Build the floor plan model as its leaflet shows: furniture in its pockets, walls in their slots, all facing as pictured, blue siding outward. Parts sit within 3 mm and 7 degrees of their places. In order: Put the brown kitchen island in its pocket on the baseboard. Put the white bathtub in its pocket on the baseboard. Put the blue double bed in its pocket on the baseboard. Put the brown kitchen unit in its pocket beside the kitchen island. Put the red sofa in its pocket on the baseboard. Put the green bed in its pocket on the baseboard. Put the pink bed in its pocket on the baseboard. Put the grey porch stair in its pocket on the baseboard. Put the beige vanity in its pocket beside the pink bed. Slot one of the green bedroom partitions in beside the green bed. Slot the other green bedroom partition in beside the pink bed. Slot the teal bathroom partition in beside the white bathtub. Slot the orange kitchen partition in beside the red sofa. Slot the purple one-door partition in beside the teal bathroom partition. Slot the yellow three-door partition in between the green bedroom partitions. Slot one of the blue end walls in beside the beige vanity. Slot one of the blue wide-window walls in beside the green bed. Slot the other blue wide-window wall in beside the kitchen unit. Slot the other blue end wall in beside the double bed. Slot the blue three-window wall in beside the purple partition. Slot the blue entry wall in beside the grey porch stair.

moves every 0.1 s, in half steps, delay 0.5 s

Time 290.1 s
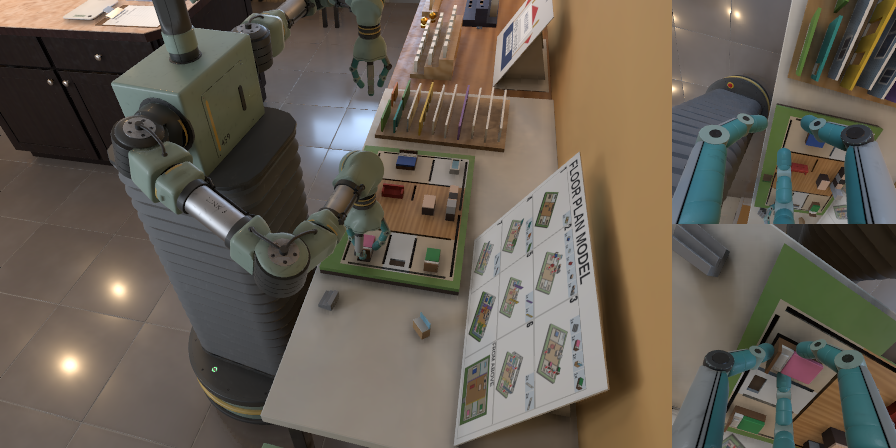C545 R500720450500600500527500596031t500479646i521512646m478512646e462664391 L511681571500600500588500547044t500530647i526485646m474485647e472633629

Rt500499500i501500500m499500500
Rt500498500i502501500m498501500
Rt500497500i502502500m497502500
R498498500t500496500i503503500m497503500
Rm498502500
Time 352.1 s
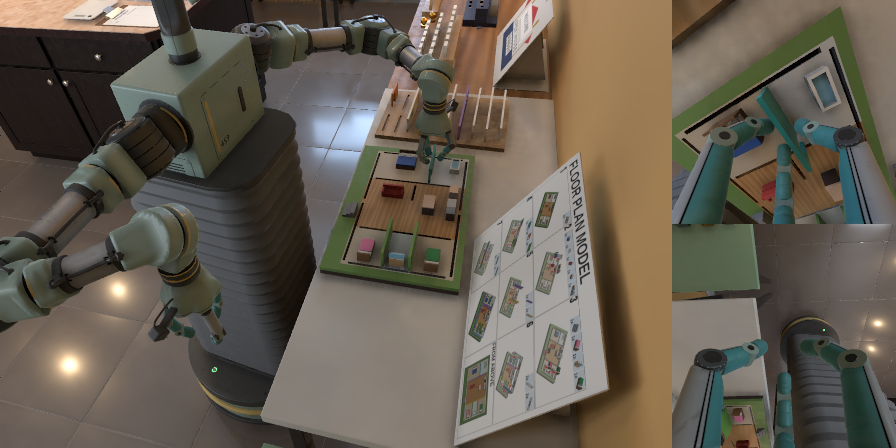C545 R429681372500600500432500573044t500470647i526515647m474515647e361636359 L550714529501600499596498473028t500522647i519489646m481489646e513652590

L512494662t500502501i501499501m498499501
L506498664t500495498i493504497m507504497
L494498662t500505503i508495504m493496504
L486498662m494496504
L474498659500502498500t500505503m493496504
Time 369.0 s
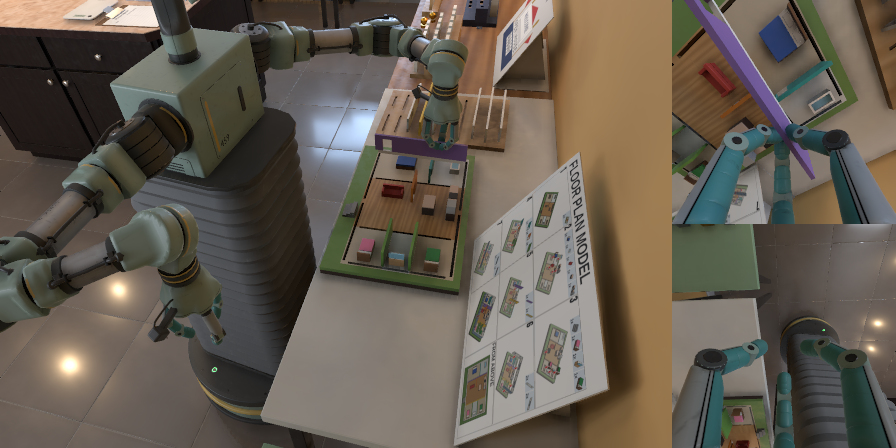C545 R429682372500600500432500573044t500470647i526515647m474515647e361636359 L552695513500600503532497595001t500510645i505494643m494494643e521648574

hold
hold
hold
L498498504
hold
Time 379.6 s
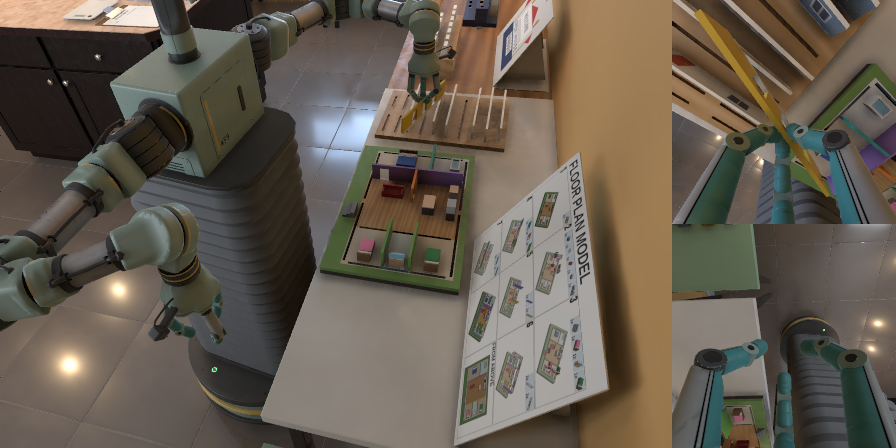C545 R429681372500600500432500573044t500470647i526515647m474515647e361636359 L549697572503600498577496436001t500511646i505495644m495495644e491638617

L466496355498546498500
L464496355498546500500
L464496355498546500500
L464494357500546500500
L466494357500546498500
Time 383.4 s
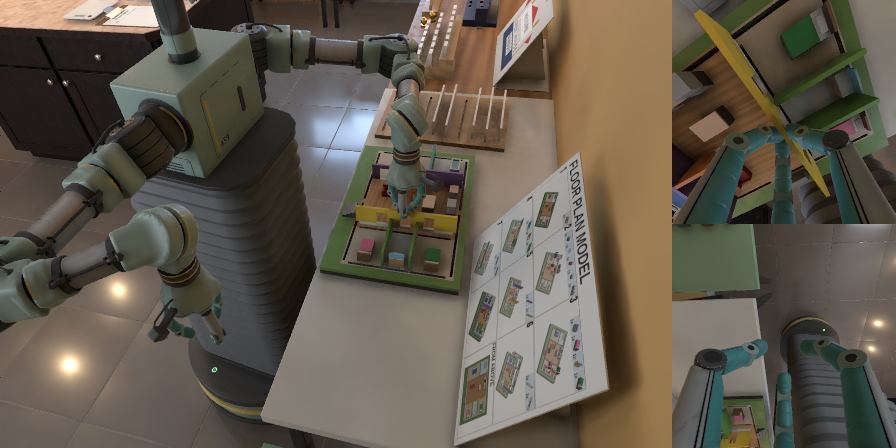C545 R429681372500600500432500573044t500470647i526515647m474515647e361636359 L525710468499600491473491404001t500511646i505495644m495495644e526647544

L504512502t500481488i480513483m520513483
L502508502502500504500t500493496i493505495m507505495
Lt500501500i501500500m499500500
Lt500502500i502499500m498499500
Lt500503500i502499500m498499500
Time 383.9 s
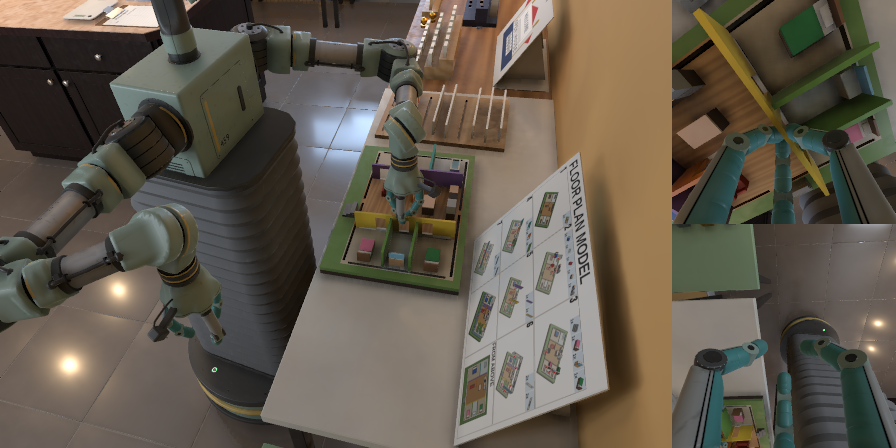C545 R429681372500600500432500573044t500470647i526515647m474515647e361636359 L525714468500600491473491404001t500511646i505495644m495495644e525650544

Lt500503500i503498500m497498500
Lt500509500i510495501m491496501
Li510496502m490496502
Lt500505501i509497502
Lt500501500m495498501
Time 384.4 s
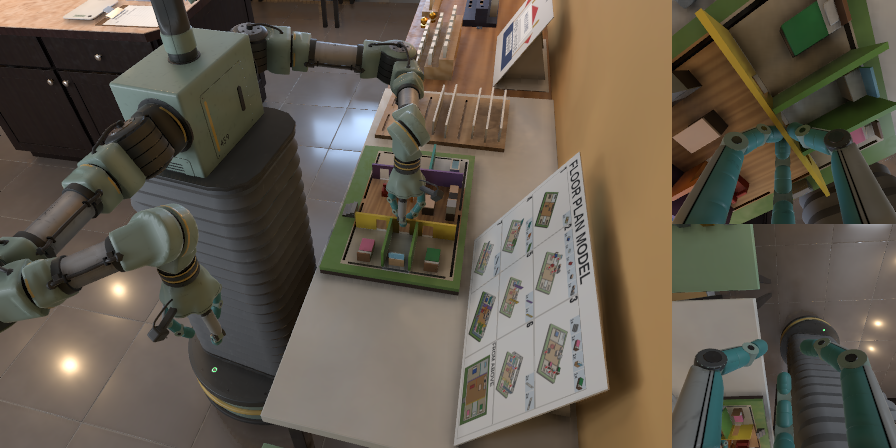C545 R429681372500600500432500573044t500470647i526515647m474515647e361636359 L525715468498600492473491404004t500513646i506494644m493494644e525650544

hold
Li502499500
hold
hold
L498488502
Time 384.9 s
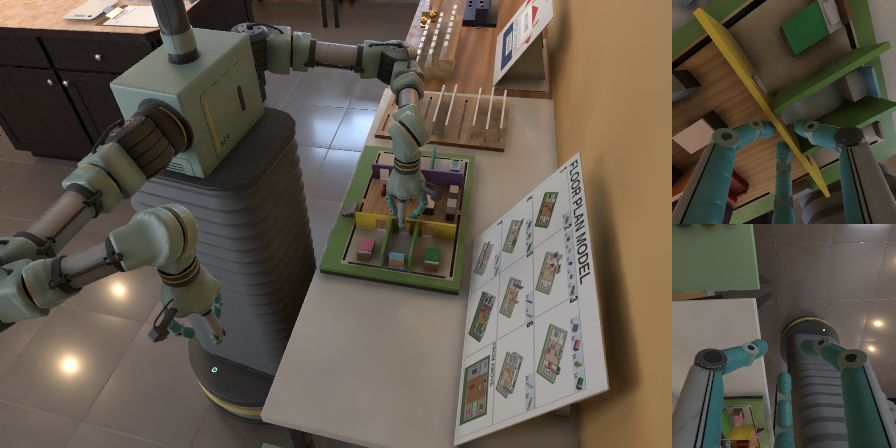C545 R429681372500600500432500573044t500470647i526515647m474515647e361636359 L525716468497600492473491404025t500522646i516490646m483490646e525651543

L498474504500498500500
L500448508500490500500
L507426520500480500500t500498500i497502500m502502500
L517416552500468500500t500495498i493505497m507504497
L530422587500460500500t500498500i498501500m502501500
L543448619500456502500t500494497i492505496m508505496
L552472637500454502500t500487494i484509491m516510491
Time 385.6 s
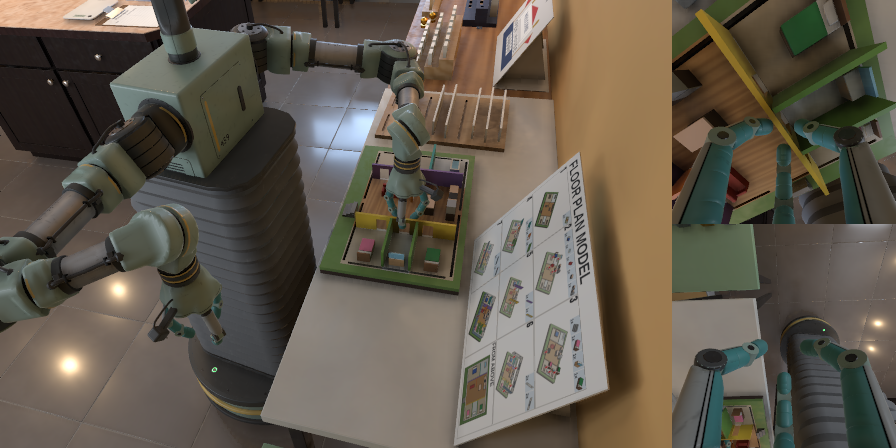C545 R429681372500600500432500573044t500470647i526515647m474515647e361636359 L525714468497600492473491404029t500522646i520488646m481489646e525650543

L554492643502452502500t500499500i498501500m502501500
L554496645502452502500t500496499i494503498m505503498e467504621
L552498643502452502500t500509505i510494506m490493506
L554498645502454502500
L554498643502454500500
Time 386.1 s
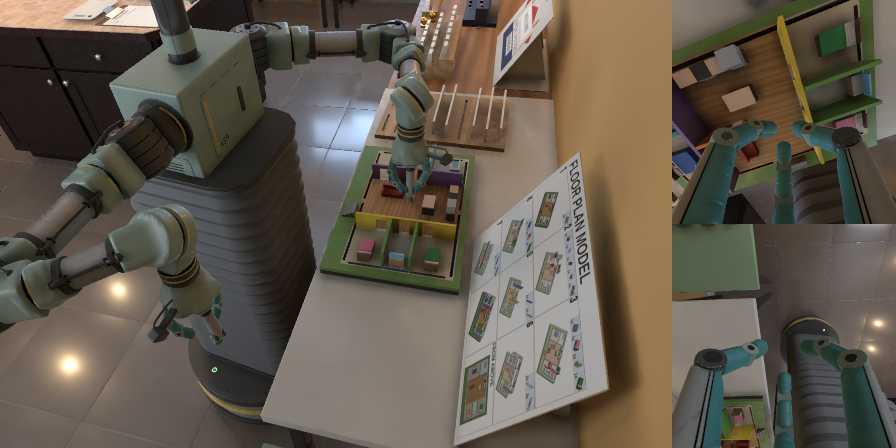C545 R429682372500600500432500573044t500470647i526515647m474515647e361636359 L530699480500600491496491400019t500518645i515491645m485491645e526641556

L554498645502454500500
L554498645502452500500
L554498645502452500500
L554498643502452500500
L554498643502454500500
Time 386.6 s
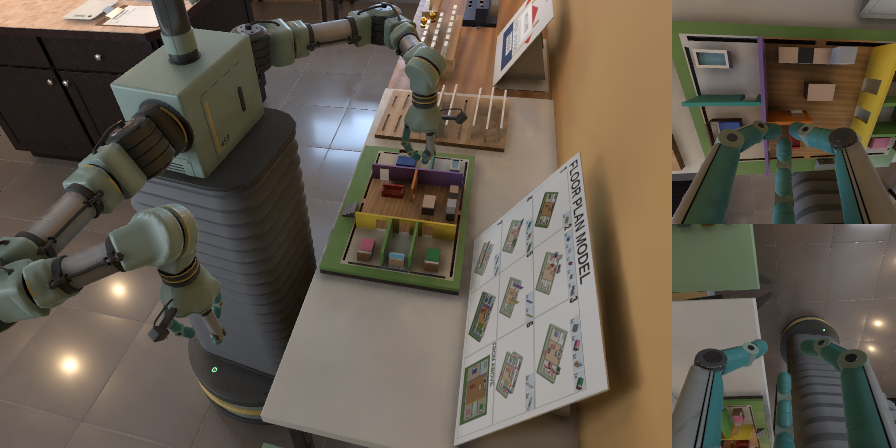C545 R429681372500600500432500573044t500470647i526515647m474515647e361636359 L542699511501600492531492405016t500517646i513493645m487492645e518641582

L554498643502454500500
L554498643502452500500
L554500643502452500500
L552504639502452500500
L547522629504456500500
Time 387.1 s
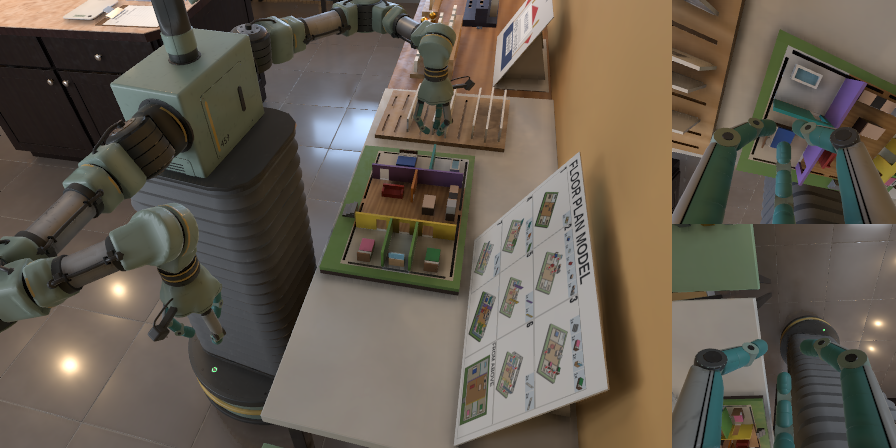C545 R429681372500600500432500573044t500470647i526515647m474515647e361636359 L554699542503600494562493422023t500520647i516491647m484490647e508640601

L541544609504458500500
L526558575504466500500
L515558542502474498500
L504540514502486498500
L500520504
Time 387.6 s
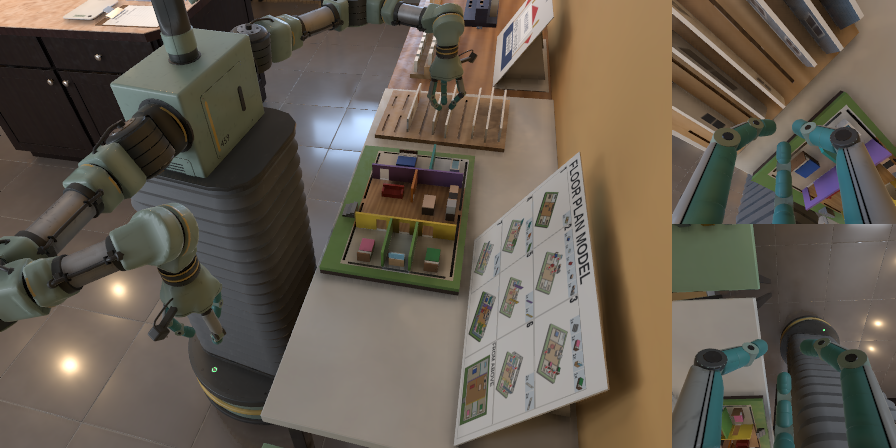C545 R429681372500600500432500573044t500470647i526515647m474515647e361636359 L566699572504600496585495448023t500520647i516491647m484490647e501639608

L498504500500498500500
hold
hold
hold
hold
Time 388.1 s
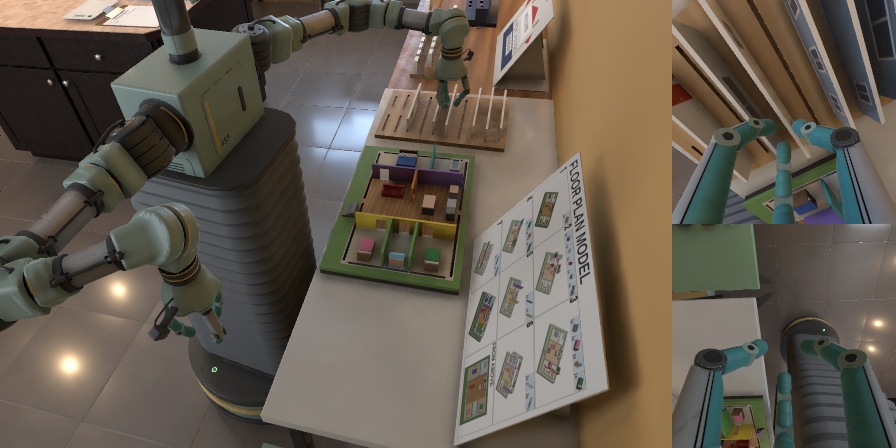C545 R429681372500600500432500573044t500470647i526515647m474515647e361636359 L572710588504600498595495470023t500520647i516491647m484490647e501643608

L498496498
L496496496
hold
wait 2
L498508500
L496518498t500495500i496502500m504502500
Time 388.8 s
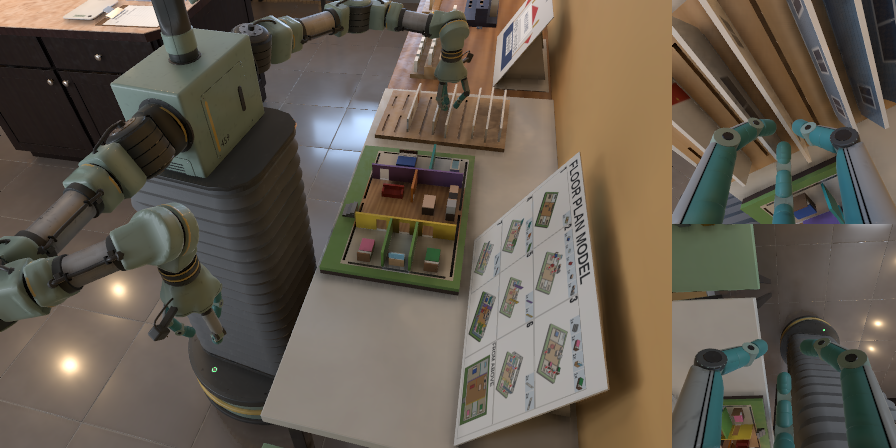C545 R429681372500600500432500573044t500470647i526515647m474515647e361636359 L572711588504600498596496471023t500520647i516491647m484490647e501643608

L496528496i495503500m504503500
L496532498t500494500m505503500
L498528500t500495500i495503500m505503500
L498522500t500493496i491505495m509505495
Lt500486492i483510489m517510489
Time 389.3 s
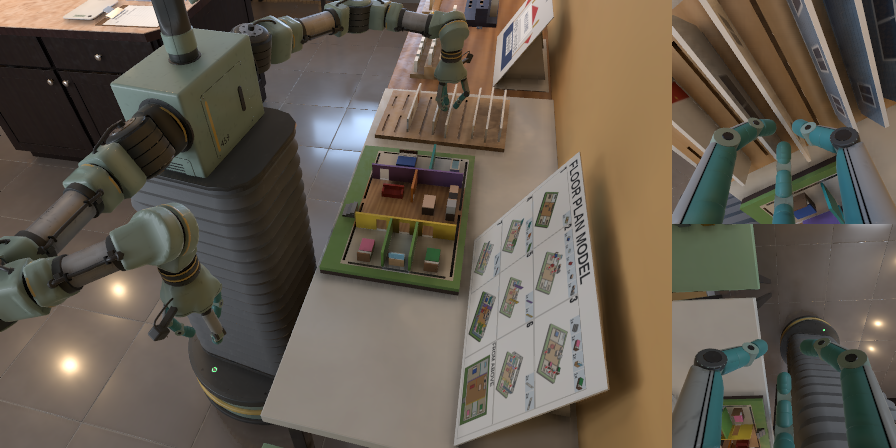C545 R429681372500600500432500573044t500470647i526515647m474515647e361636359 L571711588504600498596496471023t500520647i516491647m484490647e501643608

L498504500t500486492i484510489m516510489
Lt500486493i487510491m512510491
Lt500481489i481513484m519513484
Lt500477485i476516478m524516478
Lt500476484i475517477m525517477
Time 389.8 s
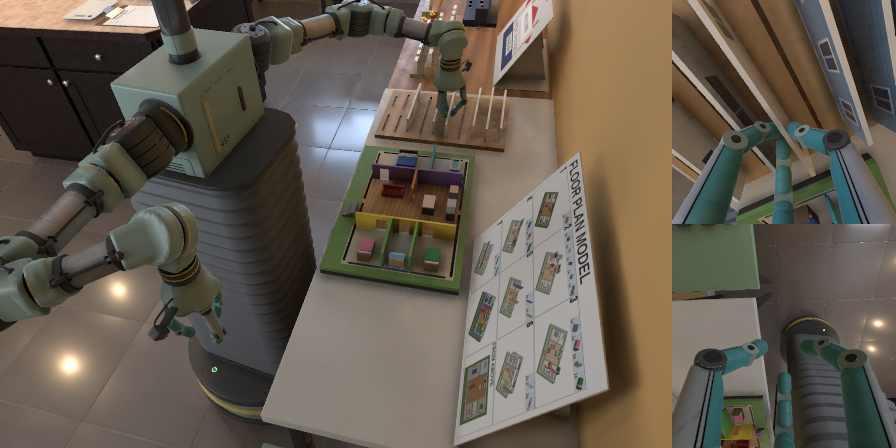C545 R429681372500600500432500573044t500470647i526515647m474515647e361636359 L571717587504600498596496471008t500513647i510494647m490494646e502646607

hold
hold
L498484500
L498468500
L498444500
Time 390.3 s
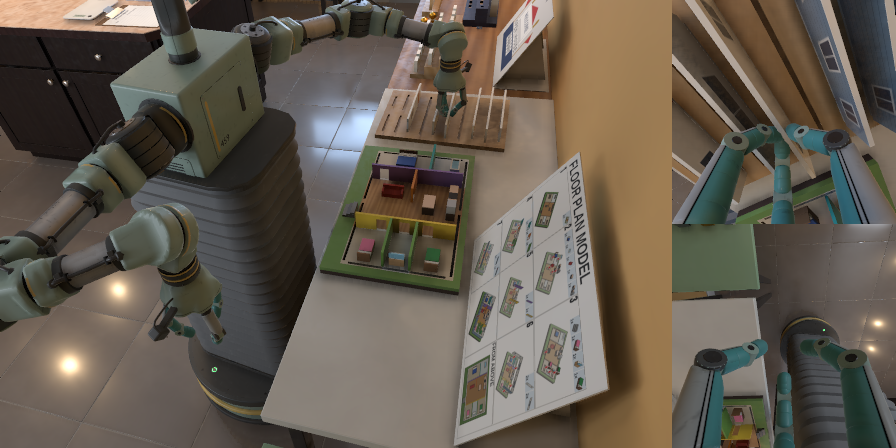C545 R429681372500600500432500573044t500470647i526515647m474515647e361636359 L571718587504600498596496471001t500511645i505494644m495494643e502646607

L496424496500498498500
L489408478500488498500
L483400452500476500500
L474414413500464500500
L465436381500458502500
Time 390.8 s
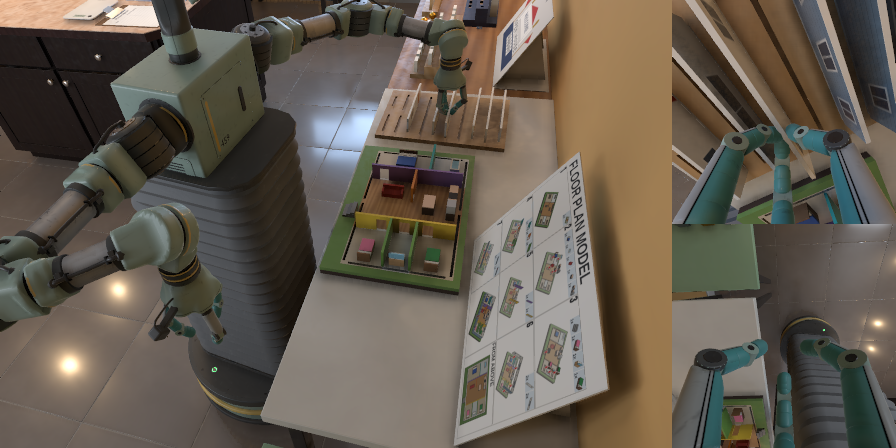C545 R429681372500600500432500573044t500470647i526515647m474515647e361636359 L571715587504600498596496471001t500510645i505494644m495494643e502646607

L460462357500456502500
L456478349500456502500
L456490347500456500500
L454496347500456500500
L454498349498456500500
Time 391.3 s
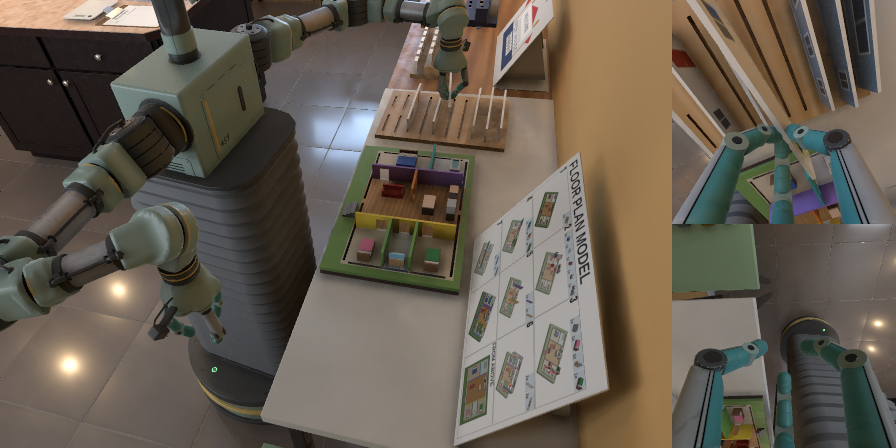C545 R429681372500600500432500573044t500470647i526515647m474515647e361636359 L569697578505600499599495485001t500510645i505494644m495494643e501639608

L456498349498456500500
L456496349498456502500
L456498347500456502500
L456496347498456502500
L456498347500456500500
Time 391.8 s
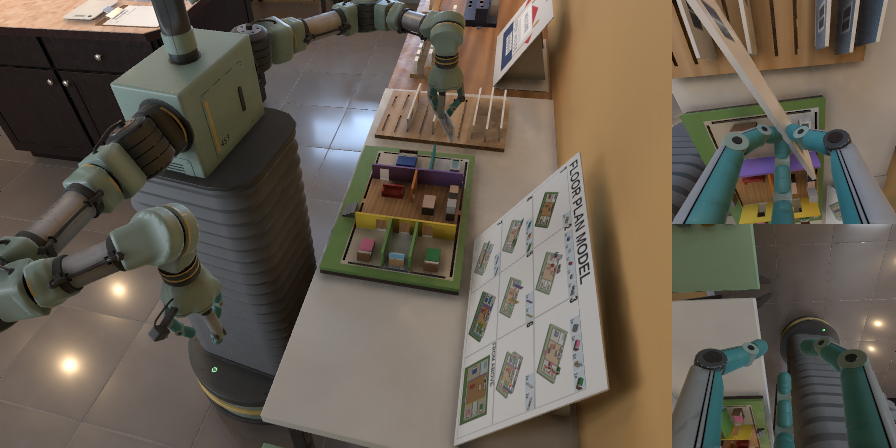C545 R429681372500600500432500573044t500470647i526515647m474515647e361636359 L560694546505600501598495517001t500510645i505494644m495494643e509640599

L456498349498456500500
L454498349500456500500
L454498351498456500500e520504361
L456496351498456500500e512498356
L456496351498456500500e504484354
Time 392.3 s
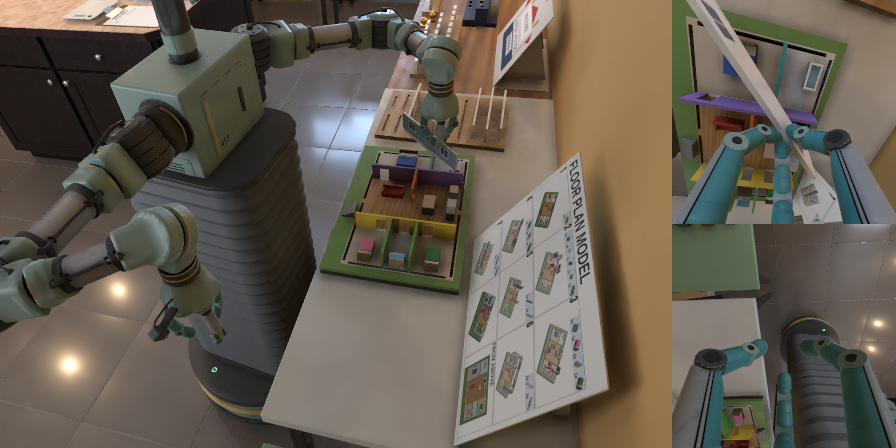C545 R429681372500600500432500573044t500470647i526515647m474515647e361636359 L551694512504600502588496548001t500510645i505494644m495494643e520644578

L456498351500456500500e492490350
L456498349500456500500e480494346
L456498351498456500500e470492347
L458500355498456500500e460490351
L461502367498460500500e452490359
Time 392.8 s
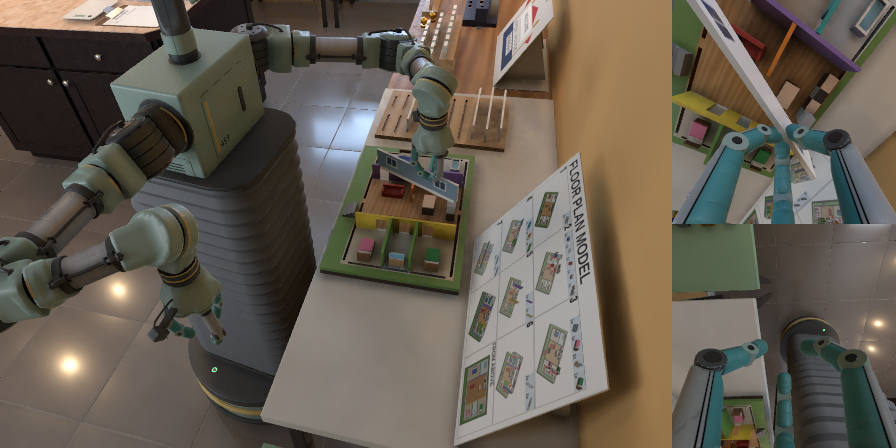C545 R429681372500600500432500573044t500470647i526515647m474515647e361636359 L542694479503600503567496574001t500510645i505494644m495494643e526646550

L467506391498468500500e453492381
L474508421498476500500e460490411
L485506456498486500500e473496449
L494504484e487498472
Re502498500 L500500500498498500500e496504490
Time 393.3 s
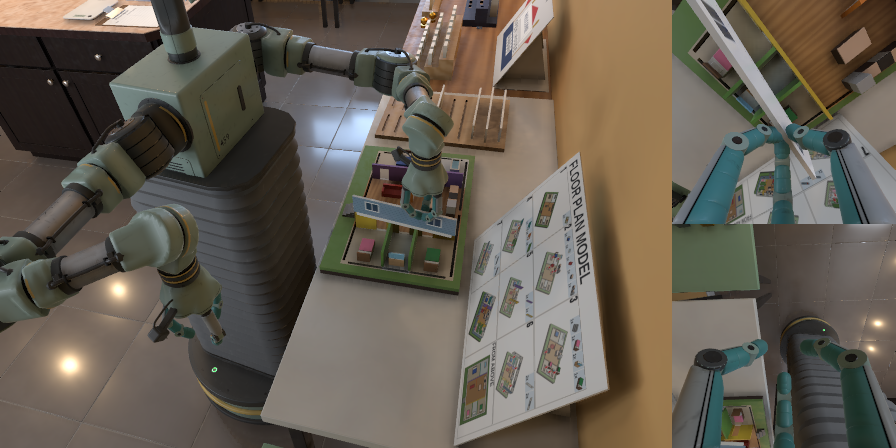C545 R429682372500600500432499573044t500470647i526515647m474515647e361635359 L533694450502600504542496590001t500510645i505494644m495494643e522643517

L500500504
hold
hold
hold
hold
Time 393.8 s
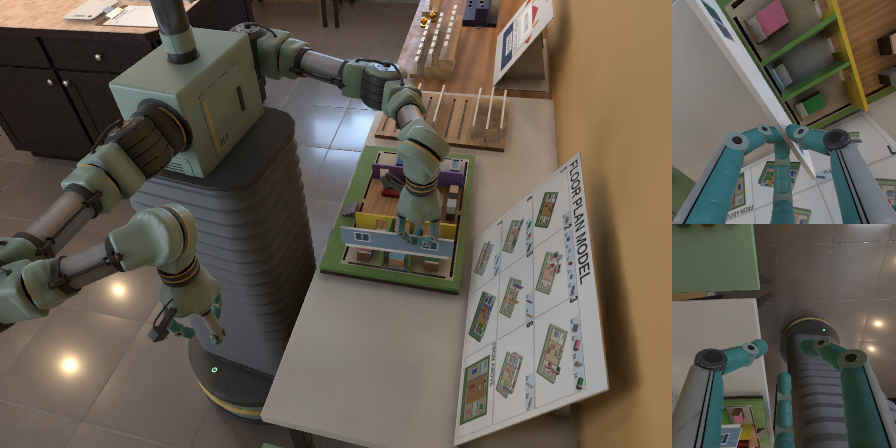C545 R429681372500600500432500573044t500470647i526515647m474515647e361635359 L529696433501600504526496596001t500510645i505494644m495494643e515641500

hold
L498498506
L498498508
hold
hold
hold
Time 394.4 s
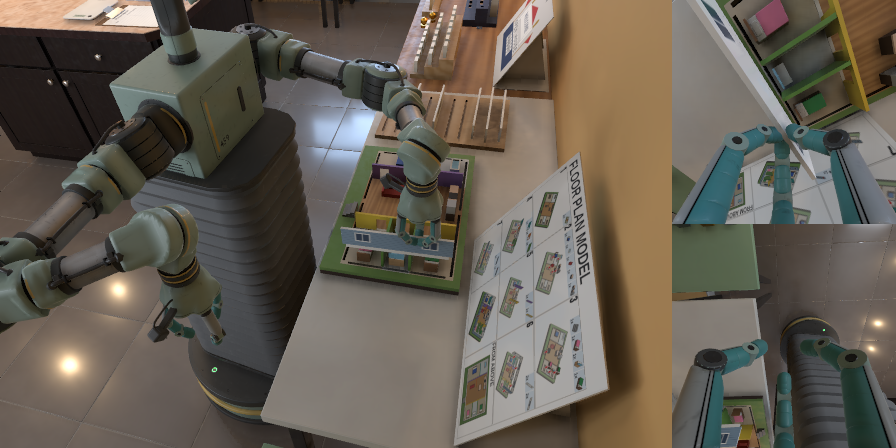C545 R429681372500600500432500573044t500470647i526515647m474515647e361636359 L529696433501600503526497597001t500510645i505494644m495494643e515642500

L500500504498500500500
L502506504
L502528506
L500550504498500502500
L498568506
L498570506498500500500
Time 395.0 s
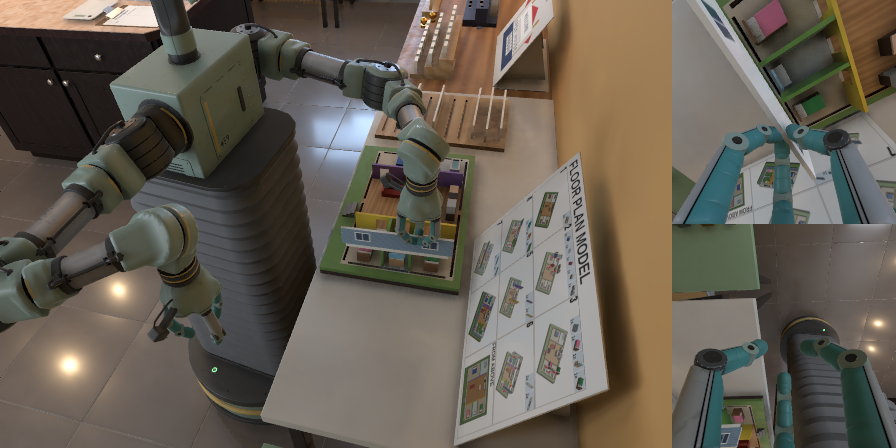C545 R429681372500600500432500573044t500470647i526515647m474515647e361636359 L529696433501600503526497596001t500510645i505494644m495494643e515642501

L498556506
L498540506
L494520504500500498500
L492508504
L492504504500500500500
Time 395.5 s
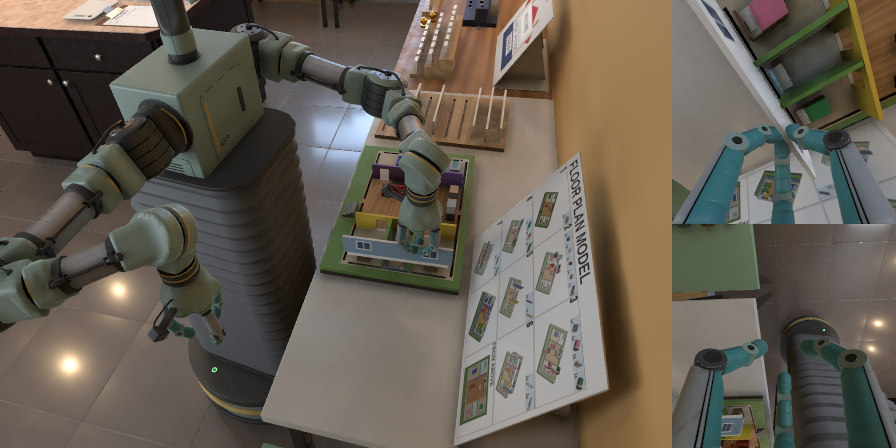C545 R429681372500600500432500573044t500470647i526515647m474515647e361636359 L529706434500600502526498597001t500510645i505494644m495494643e515647502

L496506504500500502500
L500510504500500504500
L502514502500500506500t500482489i481513484m519513484
Lt500494497i493505496m507505496
Lt500501500i501500500m499500500
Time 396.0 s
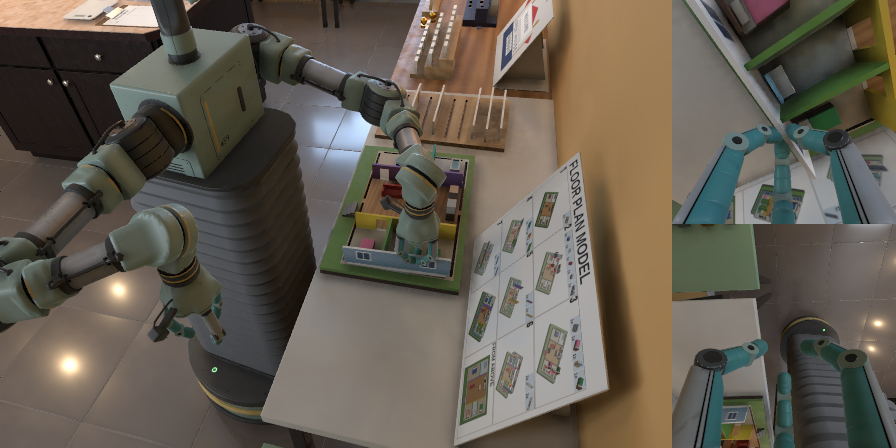C545 R429681372500600500432500573044t500470647i526515647m474515647e361636359 L529713434501600502526498597001t500510645i505494644m495494643e514653502

Lt500502500i502499500m498499500
Lt500503500i502499500m497499500
Lt500504500i503498500m497499500
Lt500509500i510496501m490496501
Lt500507501i512496502m489496502
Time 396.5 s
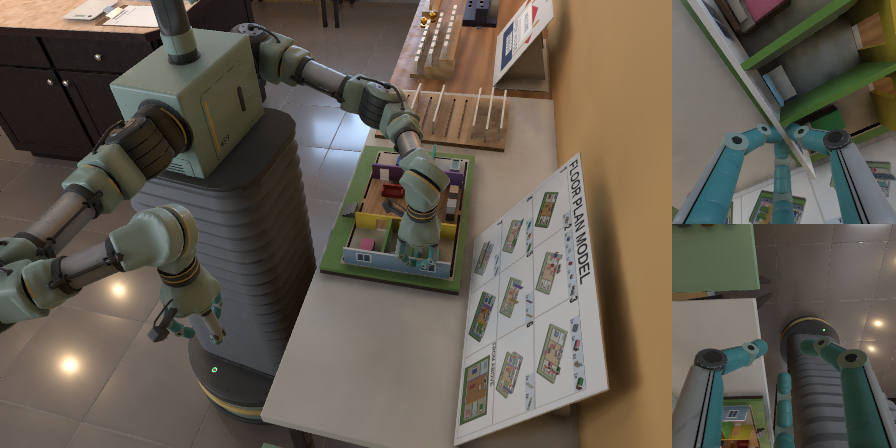C545 R429681372500600500432500573044t500470647i526515647m474515647e361636359 L529715434498600502526499597003t500511645i506494644m494494644e514655502

Lt500505501i509497502
hold
Lm498500501
Lm499500501
hold
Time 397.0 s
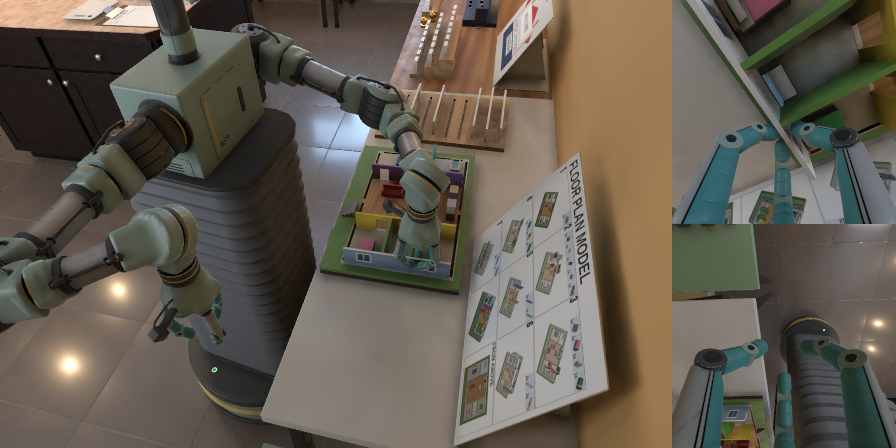C545 R429681372500600500432500573044t500470647i526515647m474515647e361636359 L529716434498600502526499597017t500519645i512491645m487491644e513655502

hold
L498486504
L498472504
L498444504
L500424510500498500500t500498500i498502500m503502500
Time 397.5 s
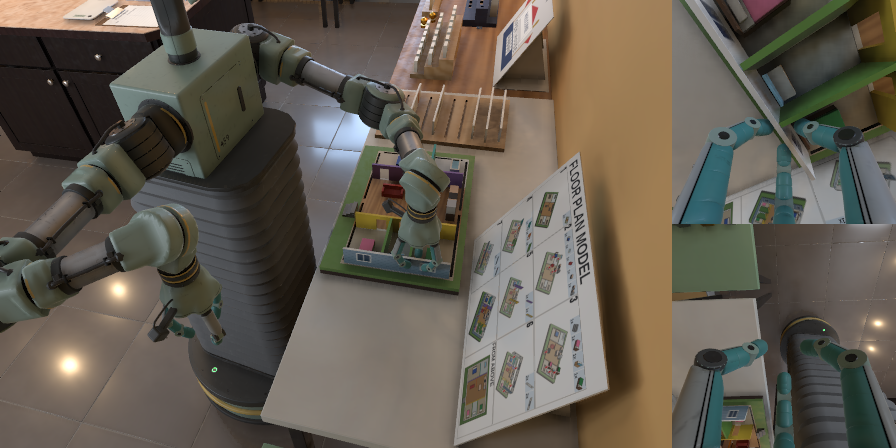C545 R429681372500600500432500573044t500470647i526515647m474515647e361636359 L529716434498600502526499597028t500522646i519489646m480489647e513655502

L507416540500490500500t500495498i494504497m508504497
L516424578500480500500t500498500i498502500m502501500
L527450617500470500500t500494498i492505497m508505496
L532474641500464500500t500501501i502499502m498499501
L534492653502462502500t500496499i495503498m506504498
L534498655502462502500t500503501i504498502m496498502
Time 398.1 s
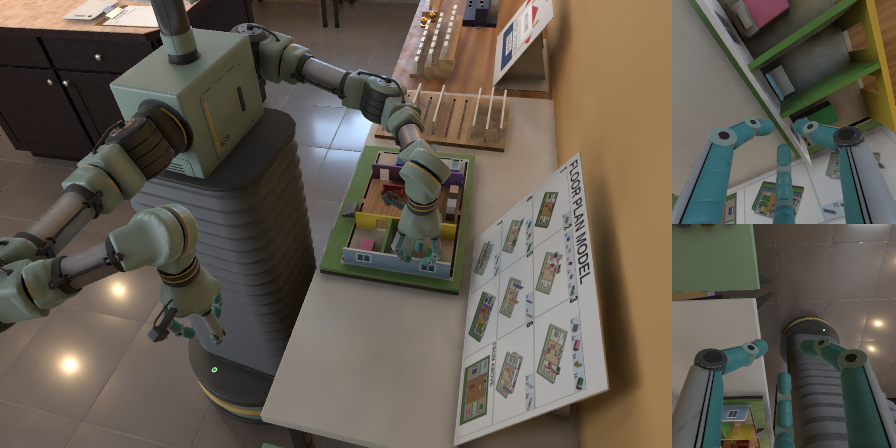C545 R429681372500600500432500573044t500470647i526515647m474515647e361636359 L529708434498600502526499597028t500522646i518489646m481489647e515650502

L534498653502462502500t500502501e514520638
L532498653502462500500e506516636
L532498655502462500500
L534498655502462500500
L534498655500462502500
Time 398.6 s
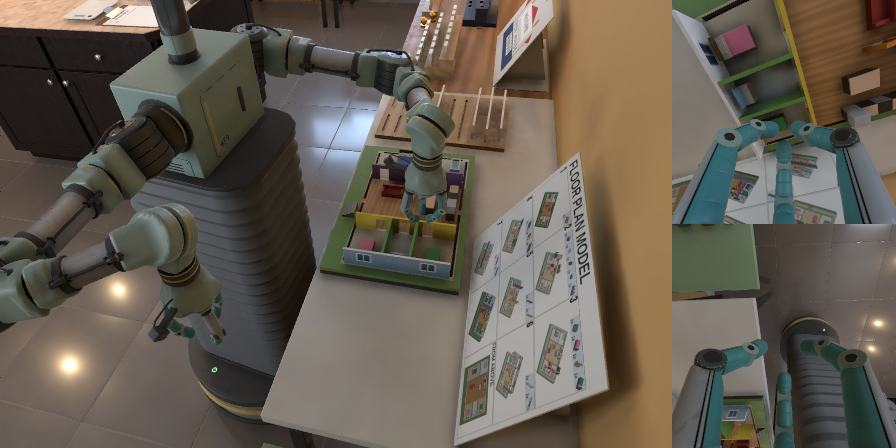C545 R429681372500600500432500573044t500470647i526515647m474515647e361636359 L535698457499600501506499600017t500517645i514492645m486492645e524646526

L534498653500462502500
L534498653502462500500
L534498653502464500500
L534498653502464500500
L534498655502462500500
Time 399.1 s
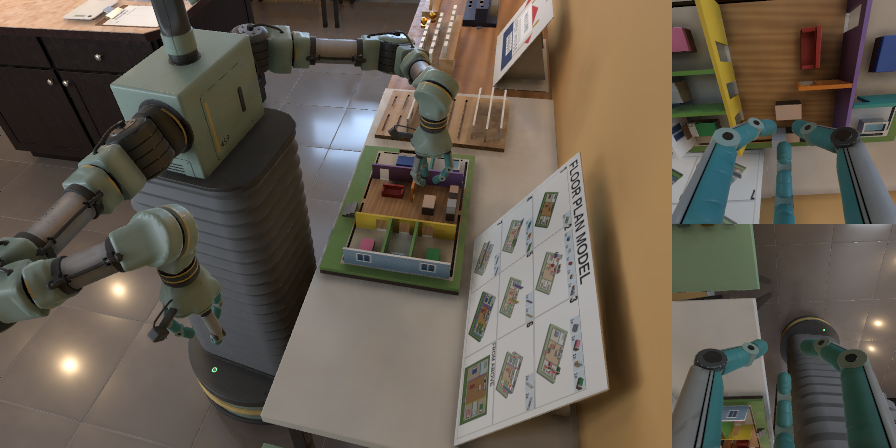C545 R429681372500600500432500573044t500470647i526515647m474515647e361636359 L542699490498600502477498597022t500519646i516491646m484491646e525649556

L534498655502462500500
L534498653502462500500
L534498653500462500500
L534498653502462500500
L532498653502462500500
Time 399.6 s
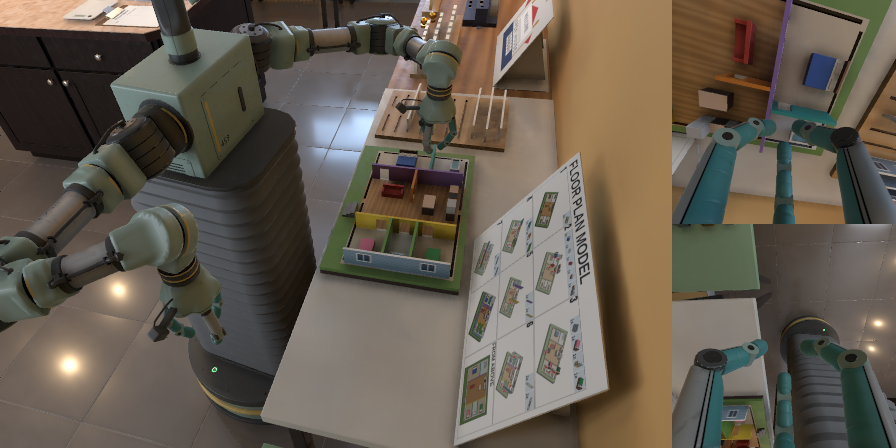C545 R429681372500600500432500573044t500470647i526515647m474515647e361636359 L550698523497600501451498587022t500519646i516491646m484491646e517648583

L532498653502462498500
L532498653502462498500
L534496653502462498500
L534496651502464500500
L534500647502464500500
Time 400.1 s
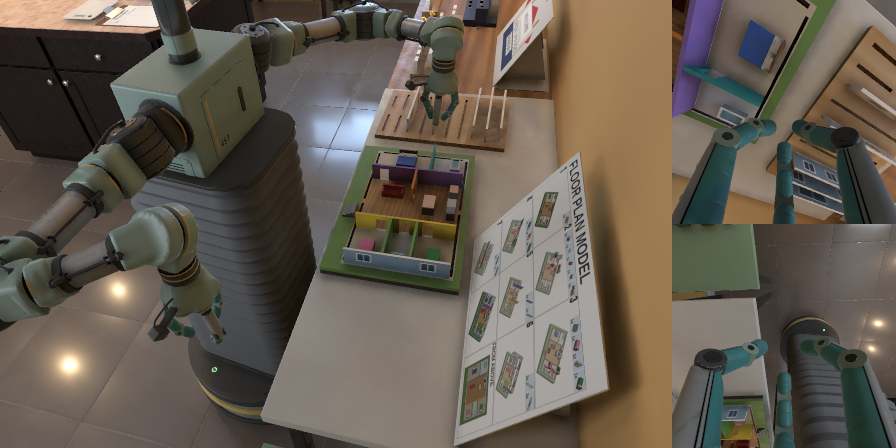C545 R429681372500600500432500573044t500470647i526515647m474515647e361636359 L557699556496600501428497570022t500519646i516491646m484491646e506646601

L527520631502466498500
L523542609502470498500
L514560568502480498500
L505562532
L500544506
